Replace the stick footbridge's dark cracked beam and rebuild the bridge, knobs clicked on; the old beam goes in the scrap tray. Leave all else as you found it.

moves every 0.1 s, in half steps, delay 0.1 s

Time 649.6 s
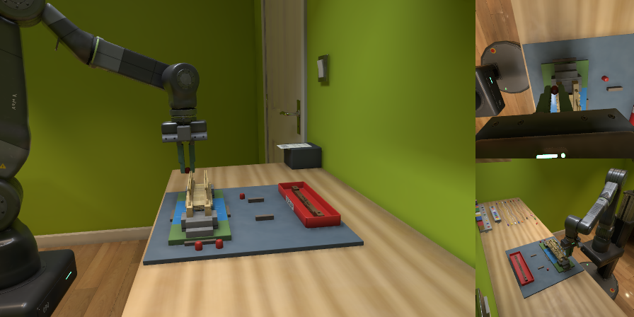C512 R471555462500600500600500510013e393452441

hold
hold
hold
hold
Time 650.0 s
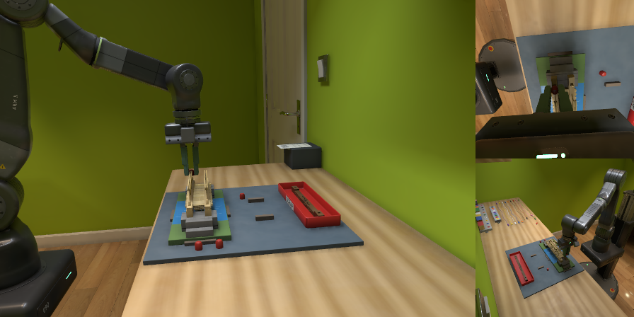C512 R472555461500600500600500510013e393453441

R499502498
R499504498
R499508498
R497510499
R497512499
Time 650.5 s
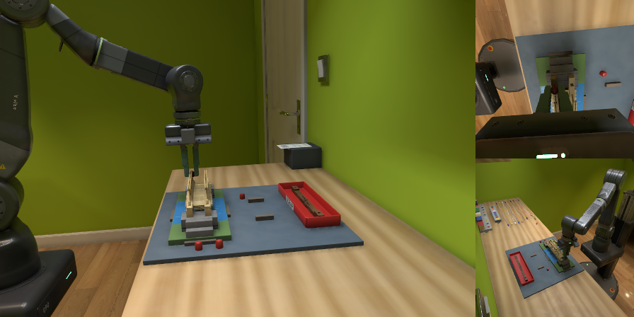C512 R472557460500600500600500510013e394453441

R500510500
R500510500
R500508500
R497510499
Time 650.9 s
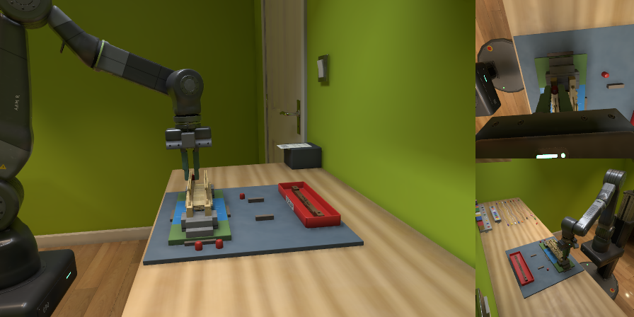C512 R472559460500600500600500510013e395453442

R497512499
hold
hold
hold
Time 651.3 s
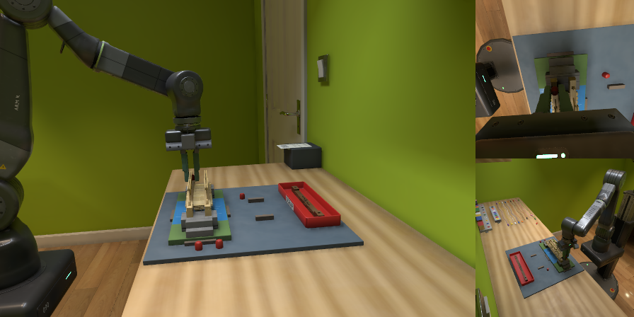C512 R472559460500600500600500510013e395453442

R497502499
R499500498501500502512
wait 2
R498500501
hold
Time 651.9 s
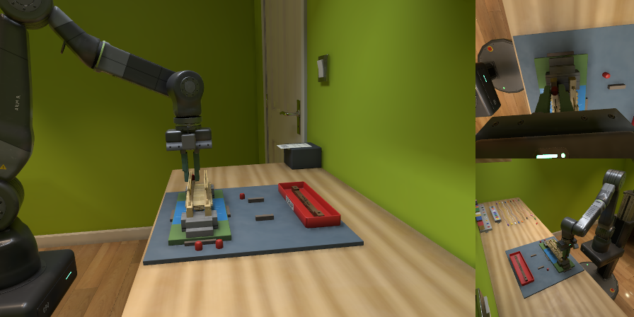C512 R472560460500600500600500510025e395453442

hold
R499496498
R499486498
R498474501
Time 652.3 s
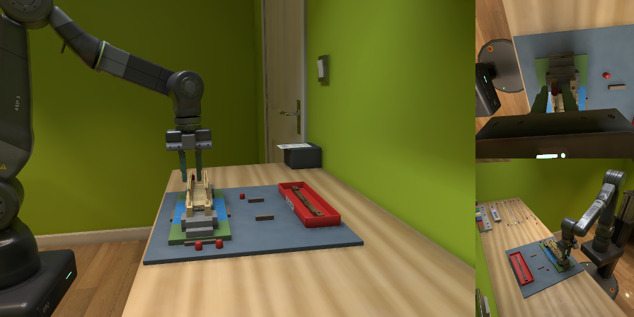C512 R472559460500600500600500510025e395453442

R498472501
R498476501
hold
hold
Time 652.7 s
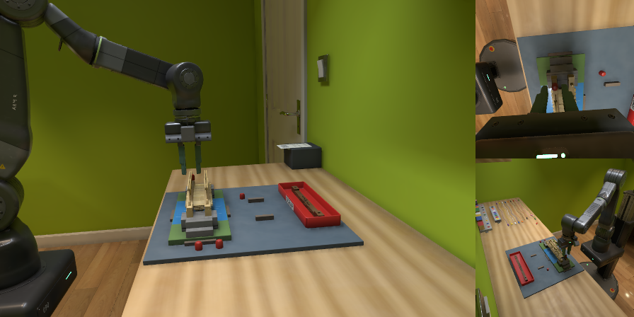C512 R472554461500600500600500510025e393452440

hold
R499498498500500500475
hold
hold
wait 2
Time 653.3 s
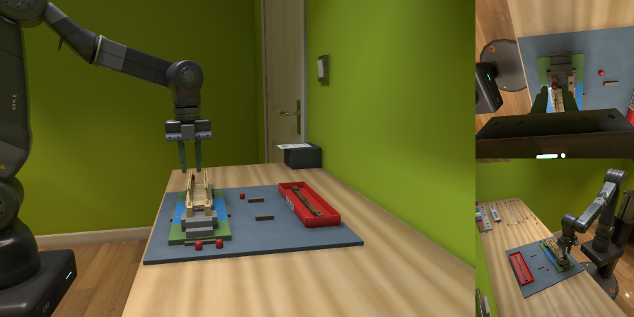C512 R472554461500600500600500510013e393452440

hold
R498502501
R498508501
R497512499
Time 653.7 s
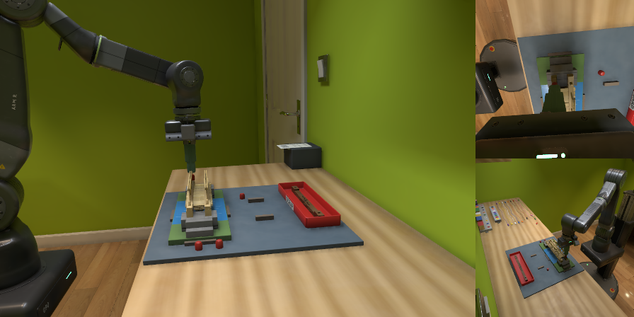C512 R472554461500600500600500510000e393453441

R499512498
R499512498
R499514498
R499516498500500500500
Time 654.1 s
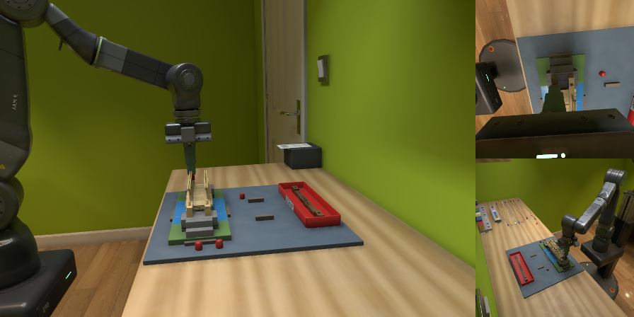C512 R472555461500600500600500510000e393453441

hold
hold
R499502498
R506488500500500500525
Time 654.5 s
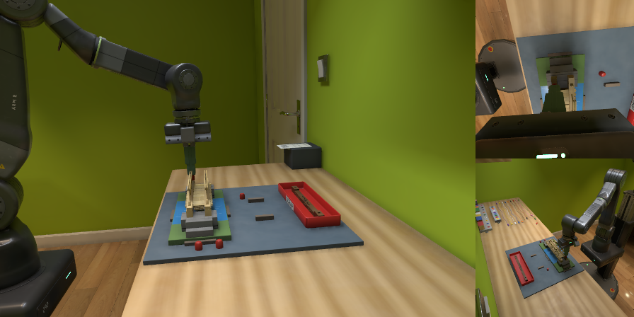C512 R472555461500600500600500510000e393453441

R538482502
R570482506500500500500
R590492508
R594498508
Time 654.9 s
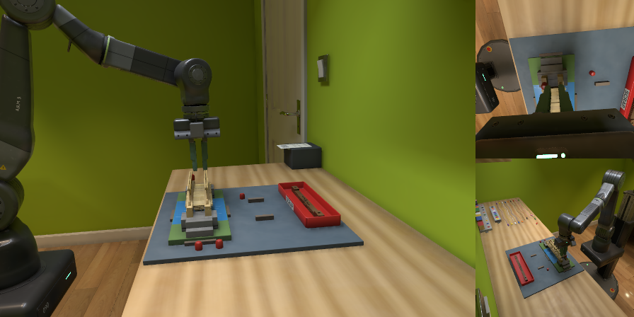C512 R480552461500600500600500510024e398454442

R592504507
R585514506
R556542505
R522568502
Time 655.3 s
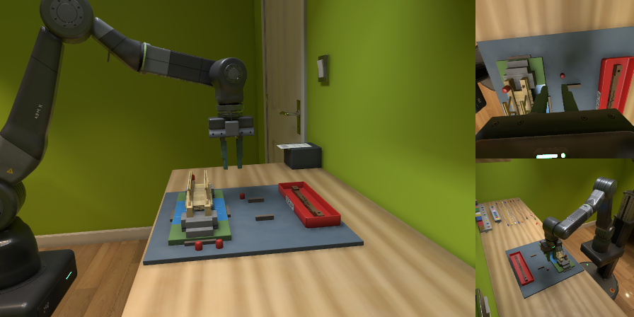C512 R502555463500600500600500510025e418464448

R504562500
R499540498
R497518499
hold
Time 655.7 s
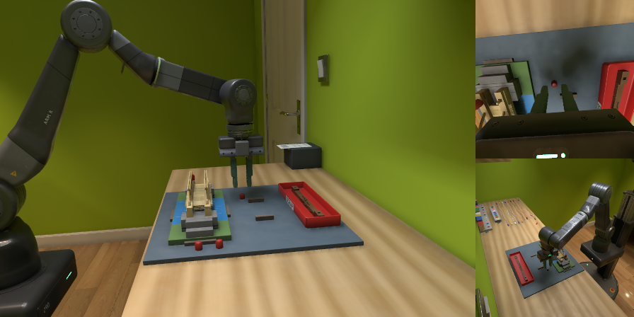C512 R504567464500600500600500510025e422467449

hold
hold
R497508499
R497518499
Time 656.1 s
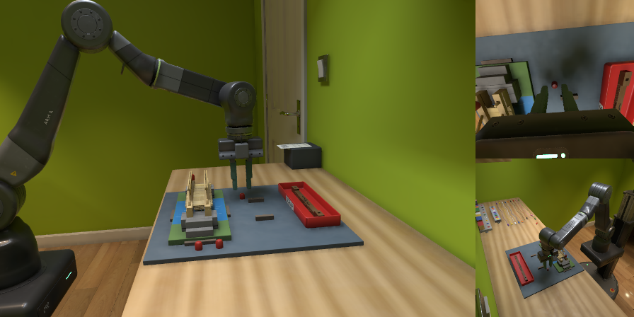C512 R504568464500600500600500510025e422467449

R499524498
R499522498
R499516498
R497510499
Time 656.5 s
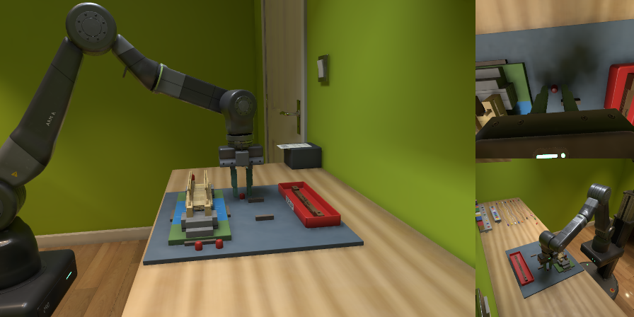C512 R504573463500600500600500510025e424468450

hold
hold
R498498501500500500475
hold
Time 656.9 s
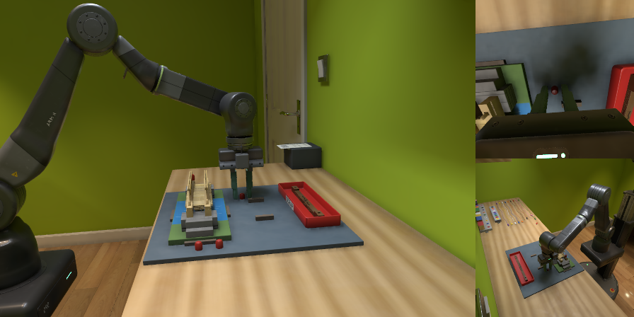C512 R504573464500600500600500510025e424468450

R499500498
hold
hold
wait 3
R497484499
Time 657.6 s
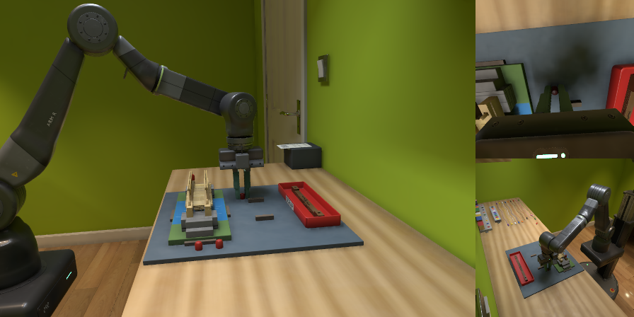C512 R504573463500600500600500510013e425468450

R496468500
R489442500
R480424498
R459426495
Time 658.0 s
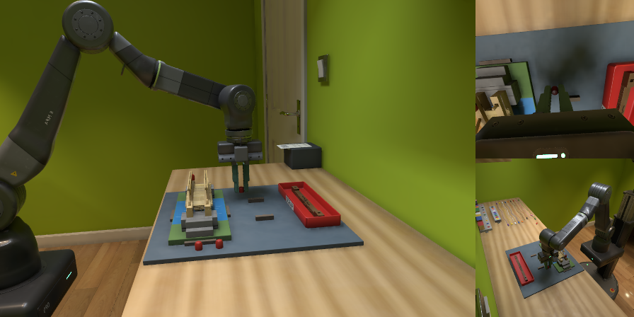C512 R503567464500600500600500510013e421466449

R437442494
R422468494
R419490492
R437502494
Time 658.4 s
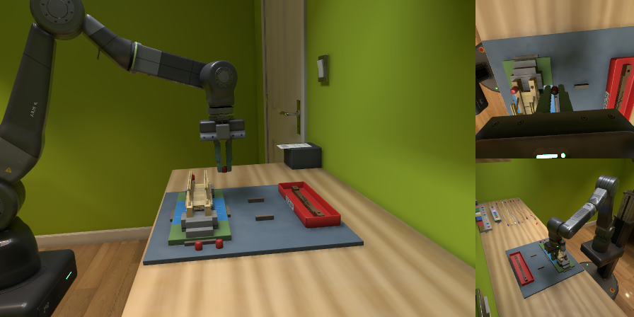C512 R488554462500600500600500510013e404457444

R459506495
R480504498
hold
hold
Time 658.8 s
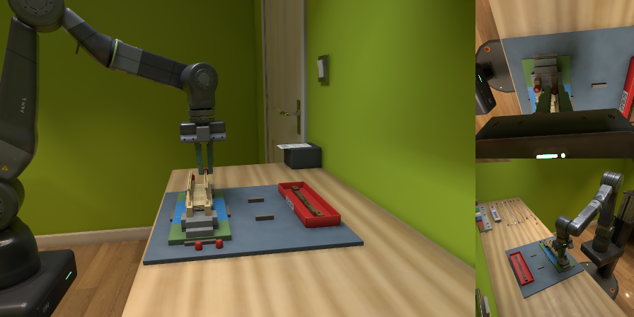C512 R481555462500600500600500510013e400455443

hold
hold
R500502500
R500506500
R499508498
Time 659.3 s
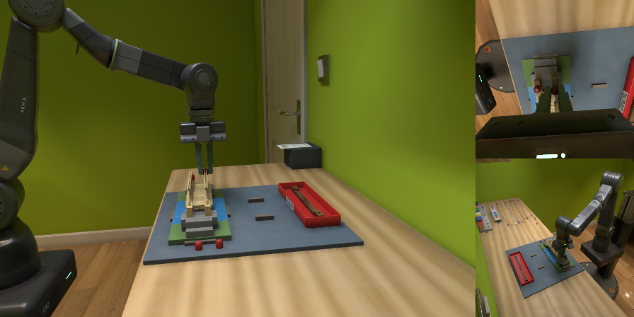C512 R481556462500600500600500510013e401455443

R499510498
R499510498
R499510498
R499506498
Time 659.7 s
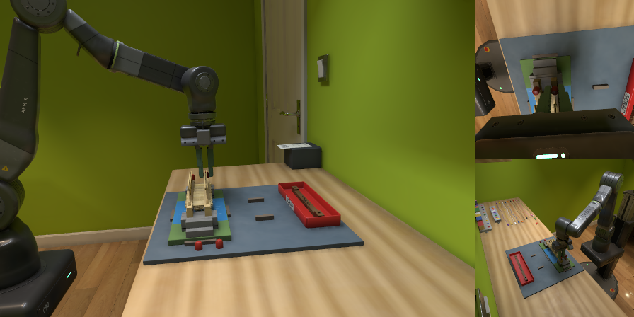C512 R481558462500600500600500510013e402456444

hold
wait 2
R500500500500500500512
hold
hold
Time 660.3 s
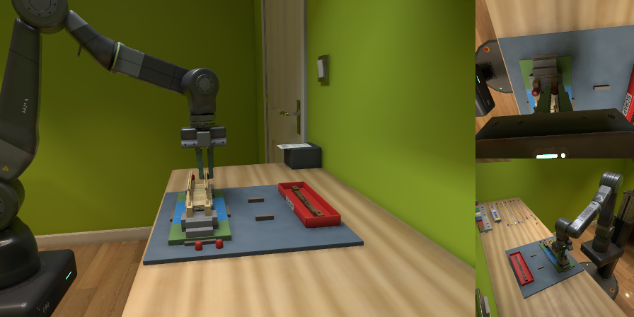C512 R481558462500600500600500510016e402456444

hold
R497498499
hold
R497492499
R497482499
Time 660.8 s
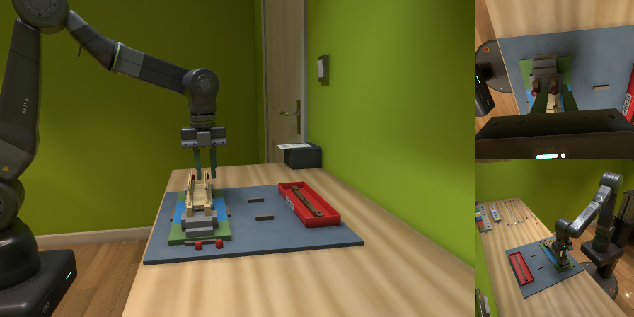C512 R481558462500600500600500510025e402456444

R497476499
R499478498
R500484500
hold
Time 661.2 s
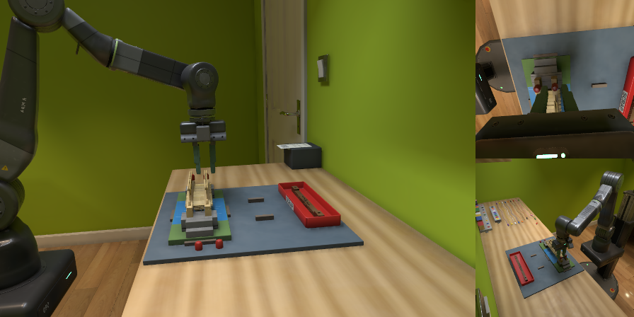C512 R481554461500600500600500510025e400455443

R497498499
R497500499500500500475
hold
hold
hold
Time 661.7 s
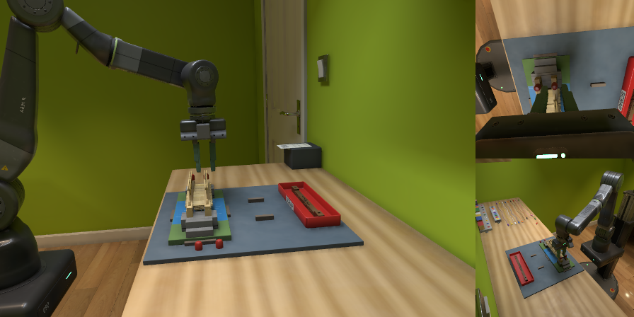C512 R481554462500600500600500510013e400455443

hold
hold
hold
R499504498
R499510498
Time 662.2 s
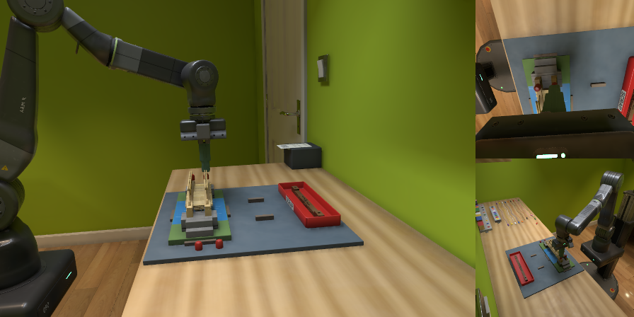C512 R481554462500600500600500510000e400455443

R497512499
R498510501
R498512501
R498516501
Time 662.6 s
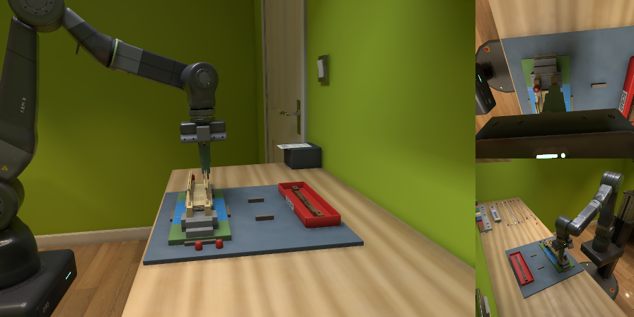C512 R481555461500600500600500510000e401455443

hold
hold
R497498499
R500478494500500500525
R504454472
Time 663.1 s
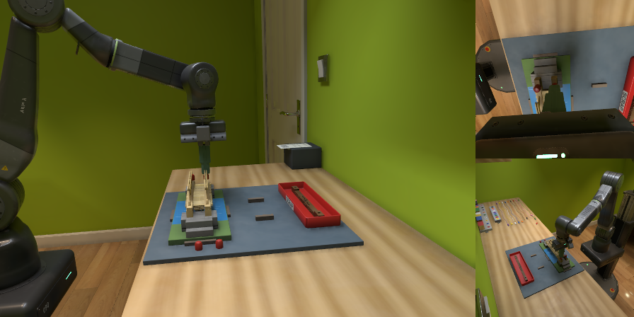C512 R481554461500600500600500510000e400455443

R507442443
R510458416
R514480399
R516496394
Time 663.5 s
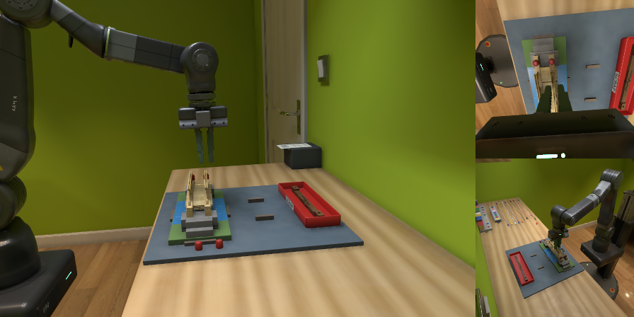C512 R484545444500600500600500510025e397453437

R516500394
R516500392
R516498392
R515500394
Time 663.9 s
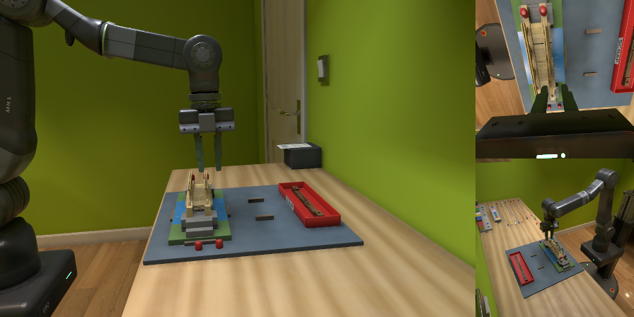C512 R488545421500600501600500510025e401454430

R515504396
R515522401
R513544412
R507572443
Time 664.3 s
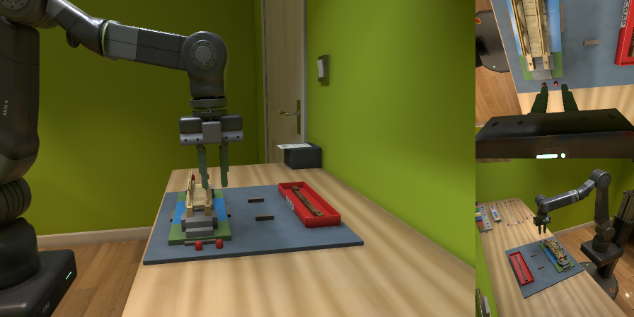C512 R491550399500600501600500510025e409457423

R502588473
R499574492
R497548499
R498522501
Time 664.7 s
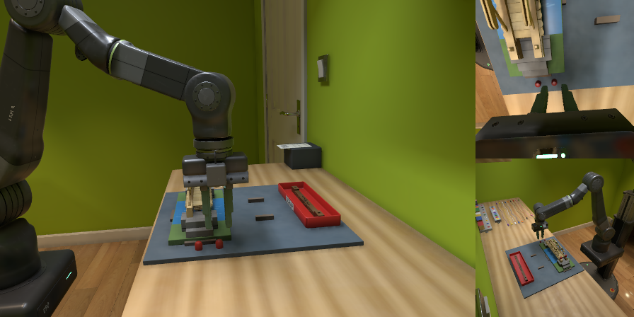C512 R492566395500600500600500510025e416461421

hold
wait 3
R497498503
hold
hold
